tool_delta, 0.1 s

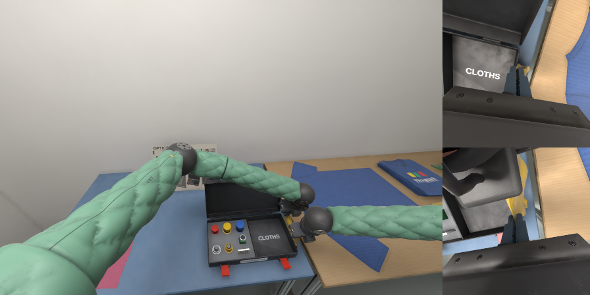R 328 725 388, -2 97 26, 100 -1 9, 4. L 319 725 497, -3 97 24, 99 1 10, 3. Base. Camera 838, 0 55 83, 100 1 0

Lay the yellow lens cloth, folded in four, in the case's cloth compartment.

R497484509500500500502 L498484510499500500502 B500500500
